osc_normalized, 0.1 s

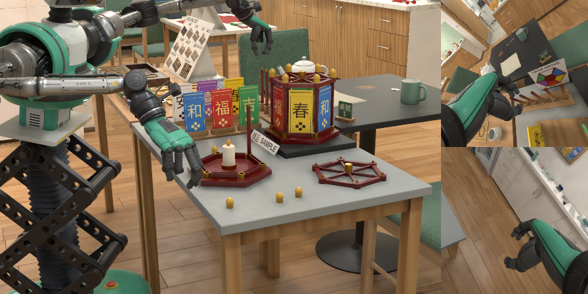R 512 -461 914, 1 -1 -100, 87 -50 2, 50, tips 15 14 124, 24 79 125, 6 80 125, -10 40 66, -22 39 59. L 567 540 1013, -1 0 -100, -68 -73 1, 24, tips 15 -27 124, 23 -66 125, 6 -66 125, -10 -41 66, -21 -39 59. Base. Camera 830 -1666 1398, -18 93 -32, 98 18 -3

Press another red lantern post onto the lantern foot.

[0.000, 0.000, 0.000, 0.000, 0.000, 0.000, -0.06, 0.000, 0.000, 0.000, 0.000, 0.000, 0.000, 0.000, 0.000, 0.000, 0.000, 0.000, 0.000, 0.000, 0.000, 0.000, -0.004, 0.129, -0.040, -0.007, -0.009, -0.017, 0.49, 0.000, 0.000, 0.000, 0.000, 0.000, 0.000, 0.000, 0.000, 0.000, 0.000, 0.000, 0.000, 0.000, 0.000, 0.000, 0.000, 0.000, 0.000]
